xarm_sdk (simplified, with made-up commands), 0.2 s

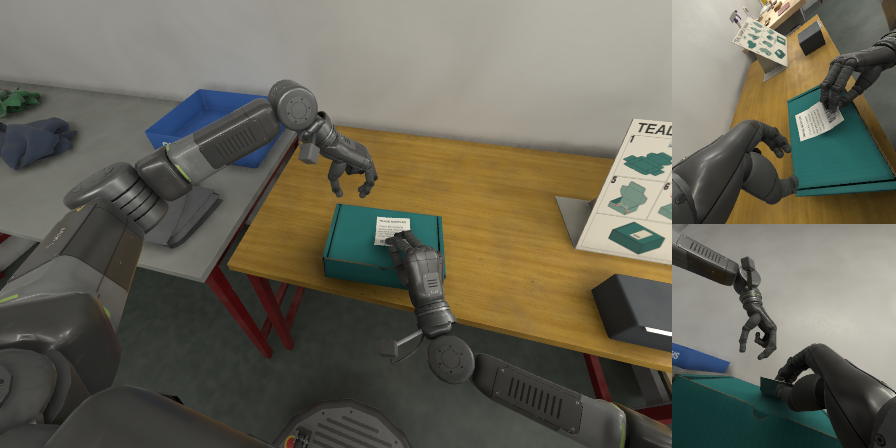R 449 33 106, 71 58 -41, 47 5 88, 0, tips 15 46 123, 23 56 125, 6 57 125, -10 43 55, -22 42 50. L 530 148 157, 1 2 -100, -45 90 2, 34, tips 15 -22 124, 24 -71 126, 7 -71 125, -10 -40 66, -21 -39 60. Base. Head 19 46. Camera 97 28 575, 61 22 -76, 32 -95 -2
right.set_servo_cartesian([448.7, 32.9, 106.0, 115.0, -13.5, 123.0])
right.set_gripper_position(0)
right.move_thumb(15.1, 45.7, 122.8)
right.move_index(22.9, 56.2, 125.1)
right.move_middle(6.1, 57.5, 124.5)
right.move_ring(-9.9, 43.1, 55.5)
right.move_little(-22.0, 41.6, 50.5)
left.set_servo_cartesian([529.9, 148.2, 157.4, 179.1, 0.9, -153.6])
left.set_gripper_position(299)
left.move_thumb(15.2, -22.2, 124.0)
left.move_index(24.0, -70.9, 125.6)
left.move_middle(6.6, -71.0, 125.1)
left.move_ring(-9.8, -40.4, 66.2)
left.move_little(-21.4, -39.3, 59.6)
base.move(0.0, 0.0, 0.0)
head.move(18.8, 46.3)

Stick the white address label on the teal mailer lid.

right.set_servo_cartesian([448.4, 35.5, 105.5, 115.1, -13.5, 119.7])
right.move_thumb(15.5, 53.0, 120.1)
right.move_index(22.2, 50.1, 122.6)
right.move_middle(5.8, 52.9, 122.6)
right.move_ring(-10.0, 43.3, 55.3)
right.move_little(-21.8, 41.6, 50.4)
left.set_servo_cartesian([527.0, 103.1, 151.0, 179.2, 1.3, -154.0])
left.set_gripper_position(301)
left.move_thumb(15.3, -22.0, 124.1)
left.move_index(24.1, -71.1, 125.6)
left.move_middle(6.6, -71.2, 125.2)
left.move_ring(-9.8, -40.4, 66.3)
left.move_little(-21.2, -39.4, 59.6)
base.move(0.1, -0.1, 0.0)
